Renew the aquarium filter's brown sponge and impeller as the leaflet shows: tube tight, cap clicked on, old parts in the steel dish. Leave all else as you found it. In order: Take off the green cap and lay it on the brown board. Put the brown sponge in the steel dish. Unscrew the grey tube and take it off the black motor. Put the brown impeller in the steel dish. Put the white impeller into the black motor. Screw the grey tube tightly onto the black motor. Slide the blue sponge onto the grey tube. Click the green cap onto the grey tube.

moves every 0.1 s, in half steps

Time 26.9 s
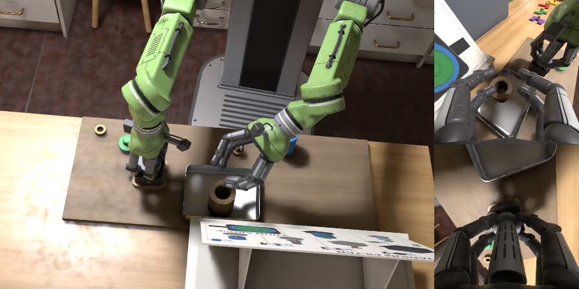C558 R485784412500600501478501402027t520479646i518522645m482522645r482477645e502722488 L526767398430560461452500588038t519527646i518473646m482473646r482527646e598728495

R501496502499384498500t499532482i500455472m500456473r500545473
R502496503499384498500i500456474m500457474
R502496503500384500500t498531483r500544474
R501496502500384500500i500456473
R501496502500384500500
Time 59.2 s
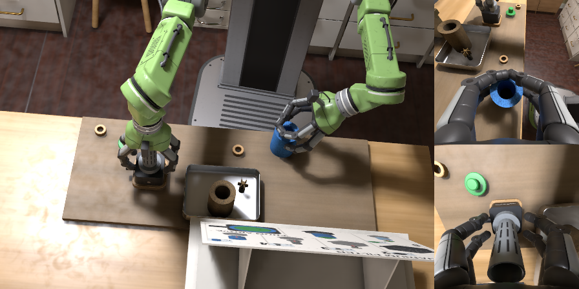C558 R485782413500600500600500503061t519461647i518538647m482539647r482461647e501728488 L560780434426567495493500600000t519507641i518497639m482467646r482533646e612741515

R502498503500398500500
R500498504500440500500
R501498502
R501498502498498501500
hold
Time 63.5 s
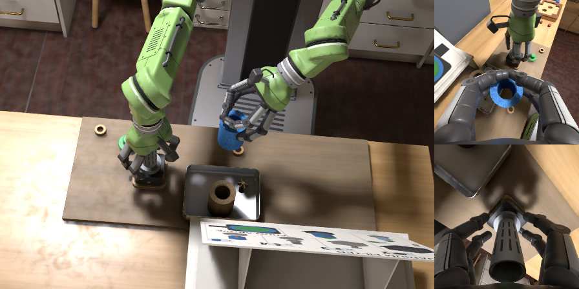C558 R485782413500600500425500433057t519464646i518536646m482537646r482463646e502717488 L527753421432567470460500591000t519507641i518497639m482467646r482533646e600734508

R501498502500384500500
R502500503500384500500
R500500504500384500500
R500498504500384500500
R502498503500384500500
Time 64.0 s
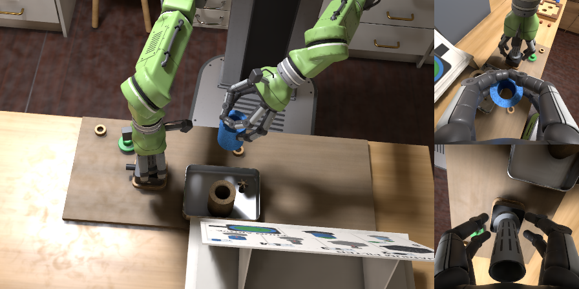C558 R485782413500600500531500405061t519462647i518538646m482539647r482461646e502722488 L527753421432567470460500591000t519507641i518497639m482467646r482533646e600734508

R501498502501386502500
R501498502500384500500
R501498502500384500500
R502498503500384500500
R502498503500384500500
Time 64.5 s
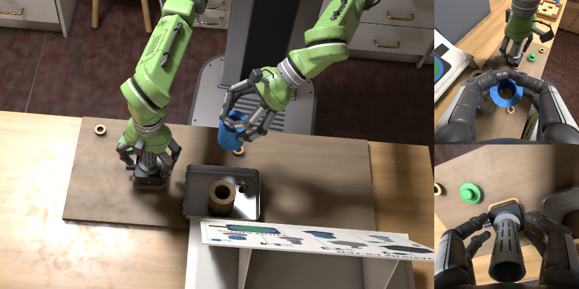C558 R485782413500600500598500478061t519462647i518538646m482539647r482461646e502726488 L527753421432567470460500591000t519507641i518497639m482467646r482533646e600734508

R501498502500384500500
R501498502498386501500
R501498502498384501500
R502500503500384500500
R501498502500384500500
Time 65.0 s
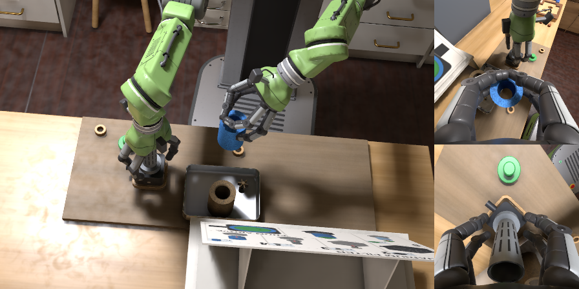C558 R485782413500600500568500574061t519462647i518538646m482539647r482461646e501729488 L527753421432567470460500591000t519507641i518497639m482467646r482533646e600734508

R501498502500392500500
R501498502500430500500
hold
hold
hold
R502500503t500506500i500495500m500494500r500506500
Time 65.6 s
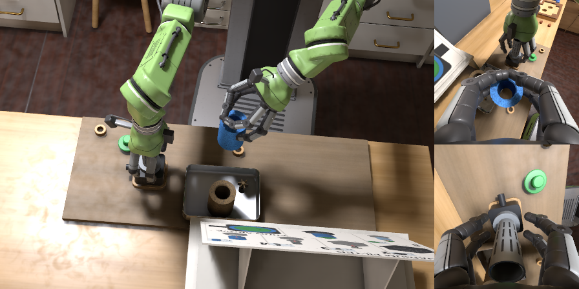C558 R485782412500600500522500597061t519462647i518538646m482539647r482461646e501731487 L527753421432567470460500591000t519507641i518497639m482467646r482533646e600734508

R502502503t500511500i500489500m500489500r500511500
R501504502t500512500i500488500m500488500r500512500
R501502502500506500500t500512500i500488500m500488500r500512500
R501500502500544500500t500507500i500489500m500488500r500511500
R502498503498586501500t500502500i500496500m500495500r500504500
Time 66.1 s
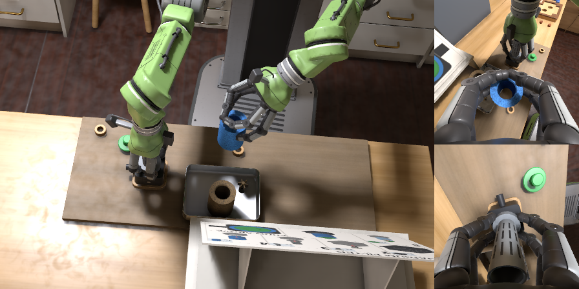C558 R485783412500600500534500594034t519475647i518525647m482525647r482475646e501731487 L527753421432567470460500591000t519507641i518497639m482467646r482533646e600734508

R500498504500606500500t500502499i500499500m500498499r500501500
R502500503500610500500t500508498i500492498m500491497r500508498
R501500502500612500500t500514496i500485495m500484495r500516495
R501498502500612500500t500516495i500480493m500480493r500521493
R501498502500610500500
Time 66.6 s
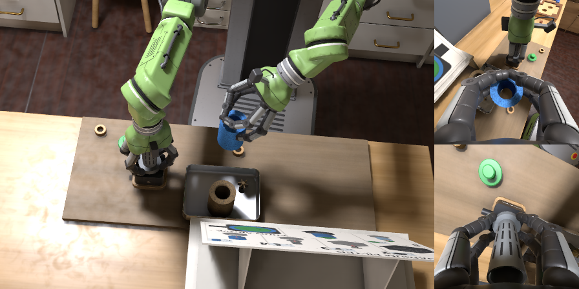C558 R485783413500600500597500524031t519477647i518524646m482523646r482477646e502727488 L527753421432567470460500591000t519507641i518497639m482467646r482533646e600734508

R502498503500610500500r500519493
R502498503500612500500
R502498503500612500500e500486496
R502498503500610500500
R502498503500610500500
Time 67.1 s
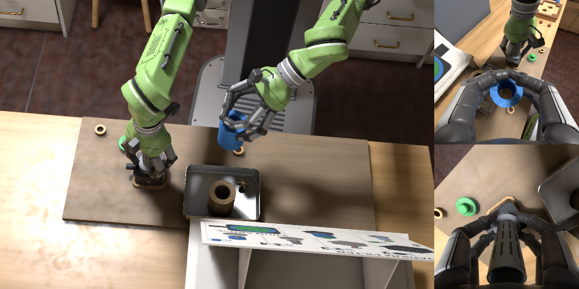C558 R485784413500600500573500431031t519477647i518524646m482523646r482477646e502723488 L527753421432567470460500591000t519507641i518497639m482467646r482533646e600734508

R502498503500612500500e500486496
R501498502500612500500e500496496
R501498502500610500500
R503498501500610500500e501502497 Le498498497
R503498501500612500500
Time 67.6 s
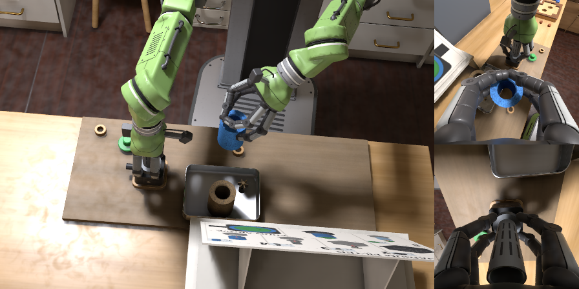C558 R485784413500600500481500402031t519477647i518524646m482523646r482477646e502721488 L527753421432567470460500591000t519507641i518497639m482467646r482533646e600734508

R501498502498612501500
R501498502498612501500
R502498503500610500500
R501498502500610500500
R501498502500610500500
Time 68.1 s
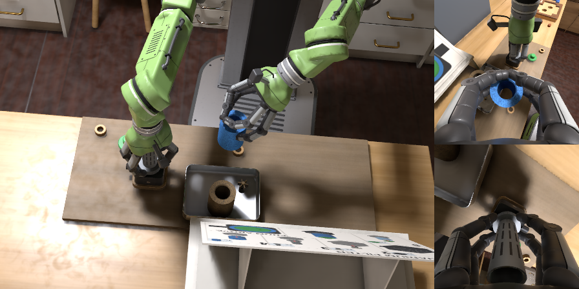C558 R485784413500600500407500463031t519477647i518524646m482523646r482477646e502717488 L527753421432567470460500591000t519507641i518497639m482467646r482533646e600734508

R501498502500612500500
R501498502500606500500
R501498502500568500500
R502498503498528501500
Re500552500
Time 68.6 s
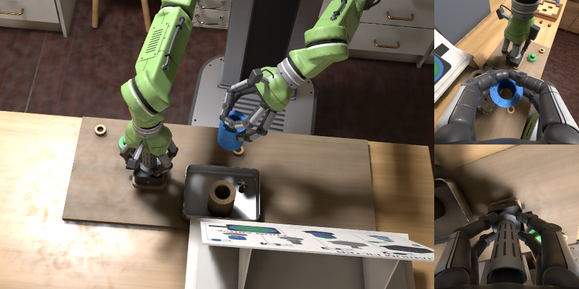C558 R485784413500600500404500529030t519478646i518523646m482523646r482478646e502714488 L527753421432567470460500591000t519507641i518497639m482467646r482533646e600734508

hold
Rt499510497i500486496m500485496r500513496
R501496502500510500500t500503499i500495499m500495499r500505499e500502496
R501492502500514500500t500499500i500501500m500501500r500499500e499506494 Le498502497
R501490502t500499500i500501500m500501500r500499500e500506496 Le498498497
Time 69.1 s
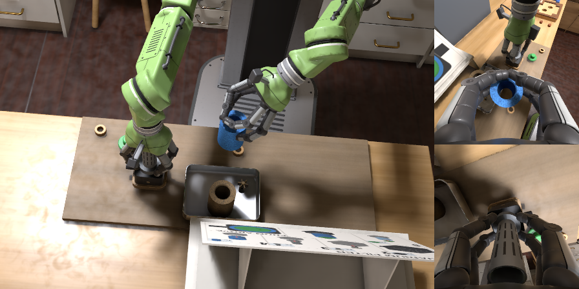C558 R485784413500600500405500531033t519476647i518525647m482524647r482477646e502716488 L527753421432567470460500591000t519507641i518497639m482467646r482533646e600734508

R501486502t500499500i500501500m500502500r500498500e500504496 Le499494498
R500476500t500499500i500501500m500502500r500498500e500500496 Le499494498
R501466502t500495500i500504500m500506500r500495500e498494497
R502440503t500489500i500510500m500511500r500489500e499490494 Le499496498
R502414503t500488500i500511500m500511500r500487500
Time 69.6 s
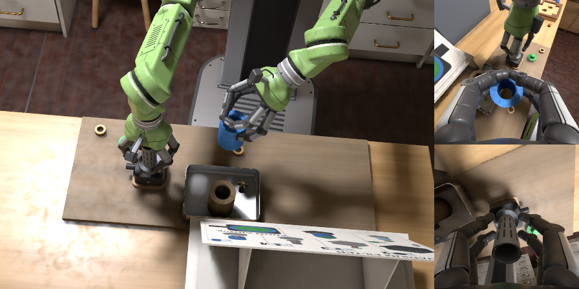C558 R485776413500600500406500534044t519470647i518530647m482530647r482471647e502715489 L527753421432567470460500592000t519507641i518497639m482467646r482533646e600733508

R501398502
R500400504t500500499i500501500m500501500r500499500
R498422508493492500500t500500499i500501500m500501500r500499500
R492450514483484499500t500501500i500499500m500499500r500501500
R489480521476478499500
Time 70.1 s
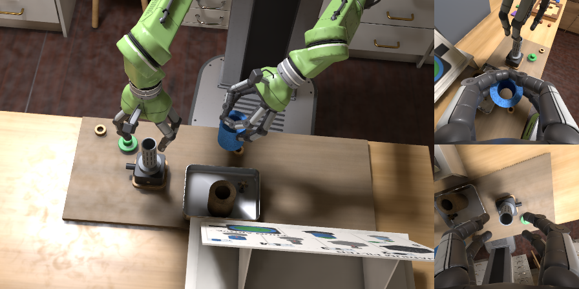C558 R484755413500600493404502529057t519463646i518536647m482536647r482464647e502707492 L527753421432567470460500592000t519507641i518497639m482467646r482533646e600733508

R488494522470476498500
R488504522470474498500t500505499i500492499m500493499r500507499
R486506523468474499500t500502500i500498500m500498500r500502500
R487508520468474499500t500506499i500492499m500492499r500508499
R487508520470474498500t500510498i500486497m500486497r500514497
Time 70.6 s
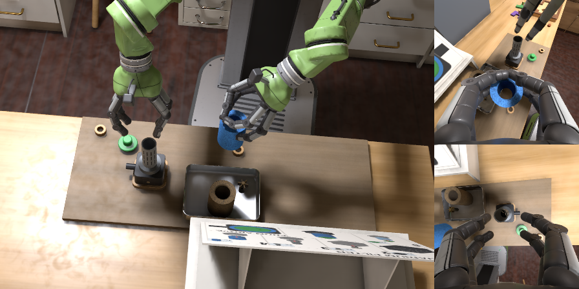C558 R481755418506594466400508505050t519467646i518532646m482532646r482467646e501721508 L527753421432567470460500592000t519507641i518497639m482467646r482533646e600733508

R487508520471474499500t500501500i500501500m500500501r500500501
R488510522468474499500t500499501i500502501m500502501r500498501 L494496501
R488512522468476499500i500507502m500507502r500493502 L458484493
R485516521470476498500t500500501i500502500m500502500r500498500 L419470484
R484520520470474498500 L398462477500500500500
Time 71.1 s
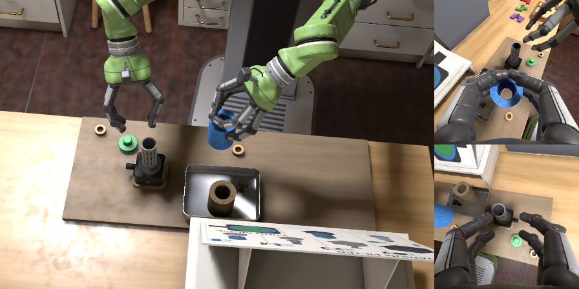C558 R477758422517581445402507480046t519469647i518530647m482530647r482469647e500732522 L518750420432567470460500592000t519507641i518497639m482467646r482533646e596730504

R482526521468474499500t500502500i500499500m500499500r500502500 L394462477
R482536523468474499500t500504499i500493499m500493499r500507499e498522523 L395460479500498500500e432468448
R481550526471476499500t500501499i500499500m500499500r500501500e498506520 L396460481500498500500e429464450
R484576527480484498500 L400462480
R487592525490494499500t500499501 L409474484501500502500
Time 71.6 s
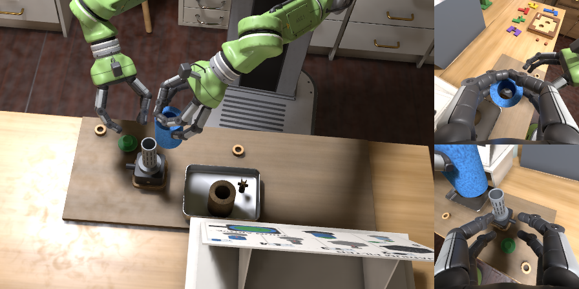C558 R472769427531566432409501459040t519472646i518528646m482528646r482472646e500738531 L491741413433568471460499591000t519507641i518497639m482467646r482533646e578720491

R493568516t500499501 L441500490
R499522506 L476522496
R504500502 L498522501
hold
hold
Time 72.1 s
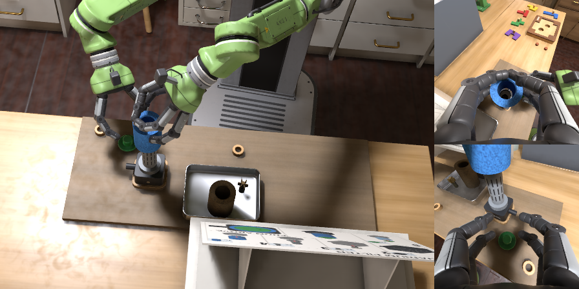C558 R471778429532565431409500458042t519471647i518529646m482529646r482471646e500742533 L483743412432567471460498591000t519507641i518497639m482467646r482533646e573718488

hold
hold
L503500501
R503498501
L506500501
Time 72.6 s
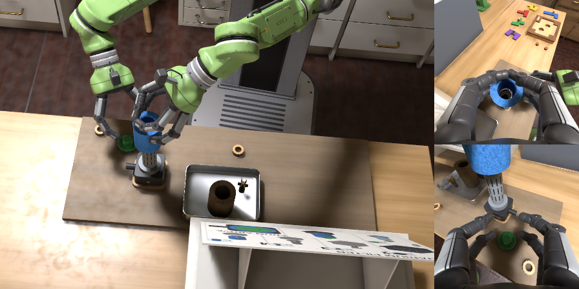C558 R471778429532565431409501458042t519471647i518529646m482529646r482471646e500742533 L482744411432567471460498591000t519507641i518497639m482467646r482533646e573718488

R503498501 L506498501
hold
hold
hold
L501502502
L504506502
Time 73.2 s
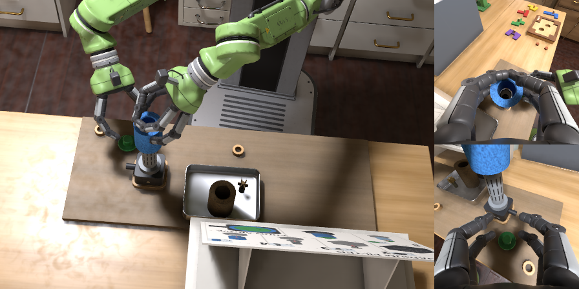C558 R471779429532565431409501458042t519471647i518529646m482529646r482471646e500742532 L483744411432567471460498591000t519507641i518497639m482467646r482533646e574718488

L504508502
L504510502
L501510502
L501510502
L501508502
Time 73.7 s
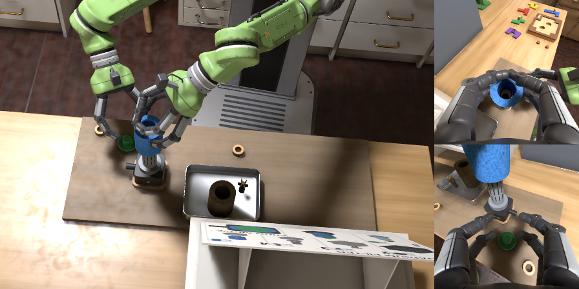C558 R471779429532565431409500458042t519471647i518529646m482529646r482471646e500742532 L483747411432567471460498591000t519507641i518497639m482467646r482533646e574719488

L502506503
hold
hold
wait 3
L504496502
hold
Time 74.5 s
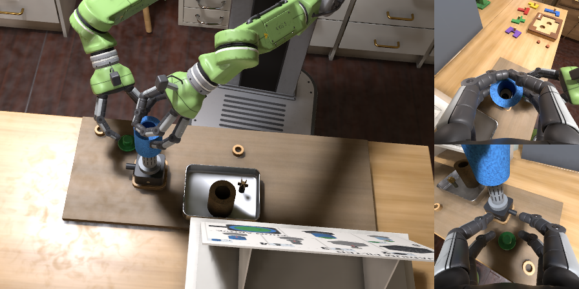C558 R471779429532565431409501458042t519471647i518529646m482529646r482471646e500742532 L483748411432567471460498591000t519507641i518497639m482467646r482533646e574720489

hold
L502498503
hold
R501504502e499490498 L502506503e500492500
R500526504e499488498 L502532503e501506502
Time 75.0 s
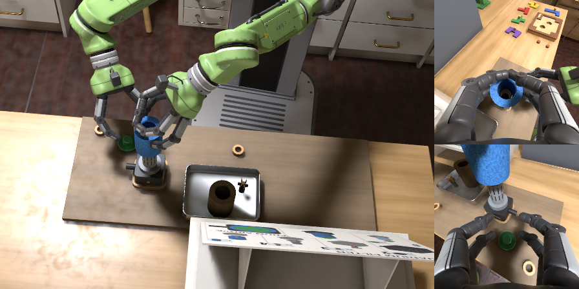C558 R471779429532565431409500458042t519471647i518529646m482529646r482471646e500741532 L483749412432567471460499591000t519507641i518497639m482467646r482533646e574719489

R500544507e499510503 L502556503e501508502
R501548509 L504572502
R499534503t500505499i500497500m500496500r500503500 L503562501
R501516502498498501500t500510499i500492500m500491500r500509500 L503548501
Rt500513499i500489500m500488500r500511500 L502528503t499489494i500515492m500541484r500460484
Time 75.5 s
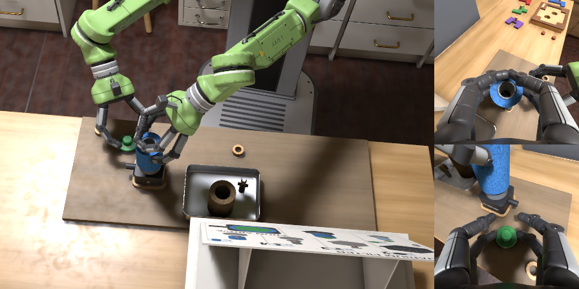C558 R471788430532565431409500458032t519477646i518525646m482524647r482475646e500744533 L483764411432568471460498591000t519507641i518497639m482467646r482533646e575724489

Rt500511500i500489500m500488500r500511500 L502510503498498501500t499503501i500499501m500526493r500474493
Rt500510500i500489500m500488500r500511500 L502500503t500526505i500472507m500501500r500499500
Rt500504500i500491500m500495500r500505500 L504498502500498500500t500535505i500457507m500487500r500513500
Rt500504501i500496501m500500499r500499500 Lt500534503m500485500r500515500
Rt499500500i500499500m500495498r500504499 Lt500520501i500476501m500484500r500516500
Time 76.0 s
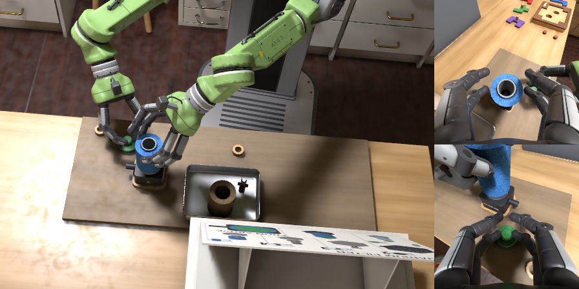C558 R471788430532565431409500458008t519488647i518512647m482517647r482481647e500744533 L483765412432567470458499591067t518542646i518459647m482456647r482544646e575725490

Rt500509496i500487494m500481493r500518493 Lm500493500r500507500
Rt500520489i500472484m500466483r500534483 Lm500499500r500501500
Rt500528482i500462472m500455470r500546470
Rt500522486i500469478m500457471r500544471 Li500499500
Rt500521487i500471480m500458473r500543473 L501498502
Rt500520487i500472481m500459473r500542473
hold
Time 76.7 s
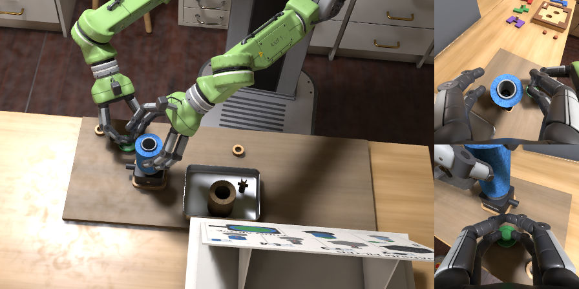C558 R471788430532565431409500458000t519495643i518504642m482514647r482483647e500744533 L483765412432567470458499591078t518547647i518453647m482452647r482547646e575725490

R501486502 L510494505
R501446502 L531482516e521518515
R503406501t500521487i500471480m500458472e499482498 L555470527e536526527
R506388501501498502500r500543472e497490495 L573460534e547524537
R510390496e489468483 L584456539e529514520
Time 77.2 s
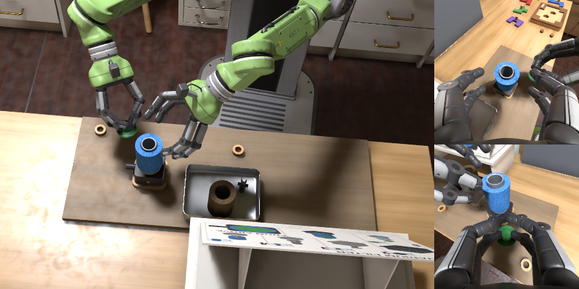C558 R471770430532565431410499457000t519495643i518504642m482514646r482483647e500741533 L494759417432567470458499591078t518547647i518453647m482452647r482547646e582729496

R514392482500494500500r500543473e491470486 L592452541e555512543
R525402465500488500500t500520487r500542473e478466457 L585456541e534504528
R541424448502482499500e474472440 L554478525
R551438435502478499500e484482460 Le509496506
R554462428500476500500
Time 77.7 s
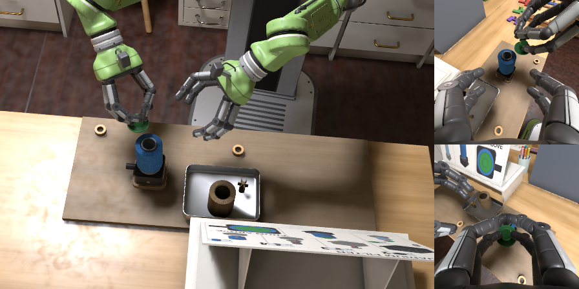C558 R481750418541565436416500446000t519495643i518504642m482514646r482484647e495733521 L508752423432567470458499591078t518547647i518453647m482452647r482547646e591732504

R549482436500478500500t500521487 L501500502
R532506464500486500500
R515522490
R504516502
Rt500520487
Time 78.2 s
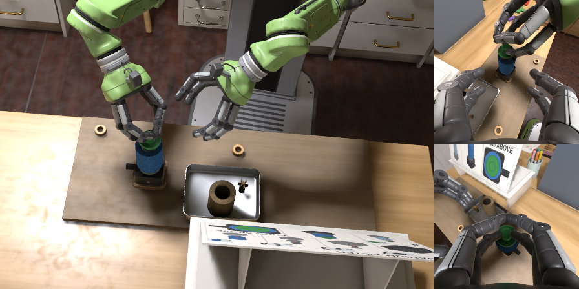C558 R486752411546565440421500439000t519495643i518504642m482514646r482484647e494731513 L508752423432567470458499591078t518547647i518453647m482452647r482547646e592731504

hold
hold
hold
Rt500521487
hold
hold
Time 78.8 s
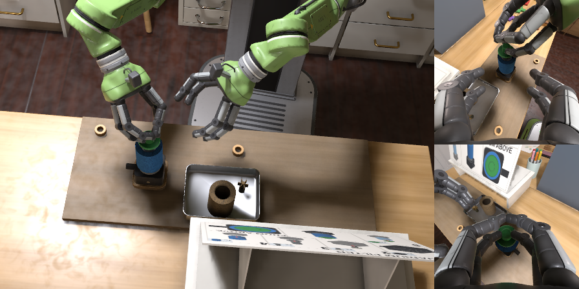C558 R486752411546565440421500439000t519495643i518504642m482514646r482484647e494731513 L508752423432567470458499591078t518547647i518453647m482452647r482547646e592731504

R502500503
R502504503t500520487
R502508503
R501508502
R501508502
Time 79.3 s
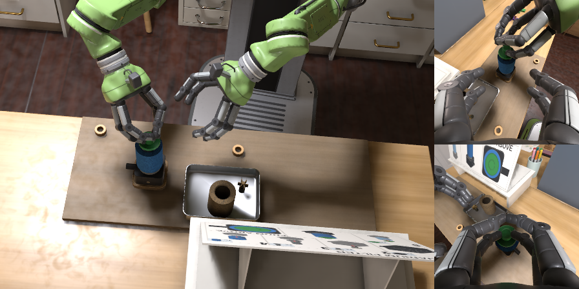C558 R486753411546565440421500439000t519495643i518504642m482514646r482484647e494731514 L508752423432567470458499591078t518547647i518453647m482452647r482547646e592731504

R504510502t500521487
R504512502
R504512502
R503516501
R504516500r500542473
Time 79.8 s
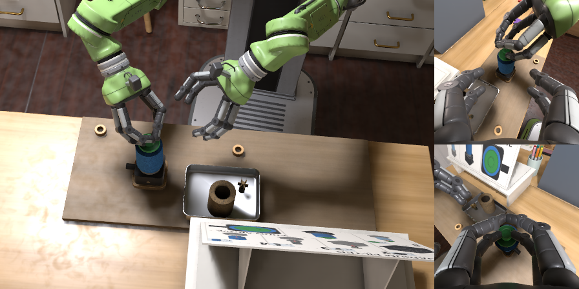C558 R486756411546565440421500439000t519495643i518504642m482514646r482484646e494732514 L508752423432567470458499591078t518547647i518453647m482452647r482547646e592731504

R503516501
R504520502r500543473
hold
R503518501
hold
hold
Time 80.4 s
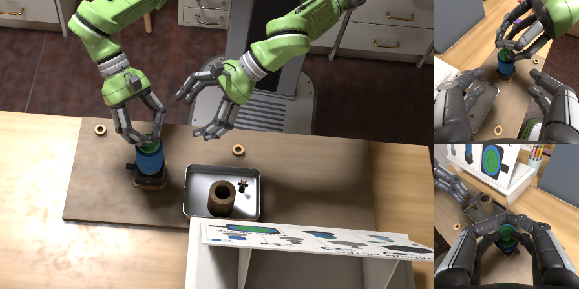C558 R486756411546565439421499439000t519495643i518504642m482514646r482484646e494733514 L508752423432567470458499591078t518547647i518453647m482452647r482547646e591731504

R504506500t500518488i500474482m500461475r500540475
R504496500t500504497i500490494m500478489r500523489
R504496500t500485502i500514502m500503498r500499498
R504496502t500477503i500525504m500514500r500488500
Rm500516500r500486500
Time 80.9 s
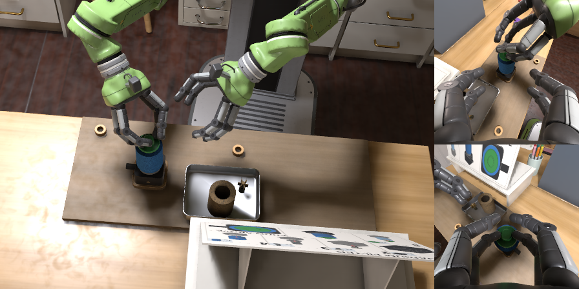C558 R486756411546565440421500439024t519478645i518518645m482521646r482479646e494732514 L508752423432567470458499591078t518547647i518453647m482452647r482547646e592731504

R502490503t500495502i500509503m500507501r500494501
R498466508t500498501i500504501m500504501r500496501 L502498503
R490442518t500496500i500505500m500503500r500497500
R468444544t500491500i500509500m500507500r500493500
R449462572t500498500i500503500m500501500r500499500
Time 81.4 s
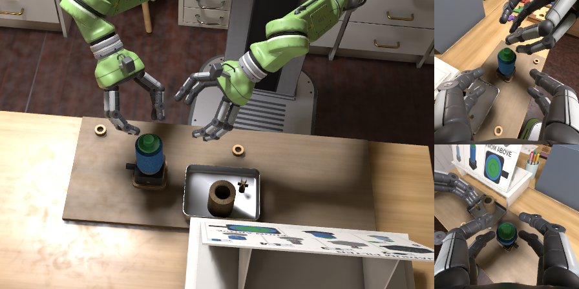C558 R481746417546565440421500439046t519469647i518531646m482531646r482469647e493729515 L508752423432567470458499591078t518547647i518453647m482452647r482547646e592731504

R435472588t500495500i500505500m500505500r500495500
R438476586t500493500i500507500m500507500r500493500
R461486555m500507500r500493500
hold
R501500502
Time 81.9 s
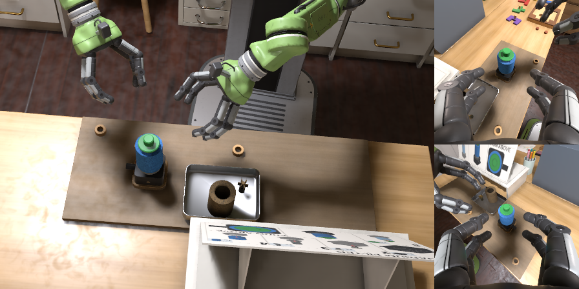C558 R471743431546565440421500439059t519462647i518537646m482537646r482463647e490727523 L508752423432567470458499591078t518547647i518453647m482452647r482547646e592731504

hold
hold
hold
hold
hold
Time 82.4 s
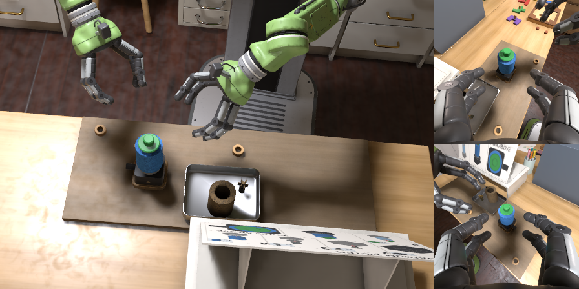C558 R471743431546565440421500439060t519462647i518538646m482538646r482462647e490727523 L508752423432567470458499591078t518547647i518453647m482452647r482547646e592731504

hold
hold
hold
hold
hold
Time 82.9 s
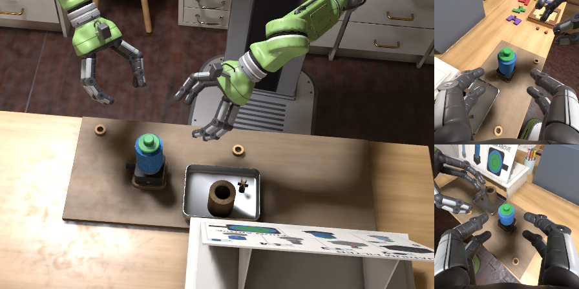C558 R471743431546565440421500439060t519462647i518538646m482538646r482462647e490727523 L508752423432567470458499591078t518547647i518453647m482452647r482547646e592731504

hold
hold
hold
hold
hold
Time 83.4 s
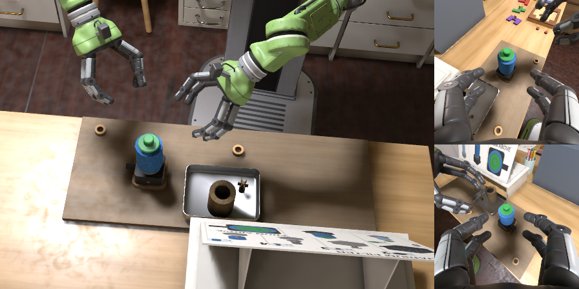C558 R471743431546565440421500439060t519462647i518538646m482538646r482462647e490727523 L508752423432567470458499591078t518547647i518453647m482452647r482547646e592731504

done
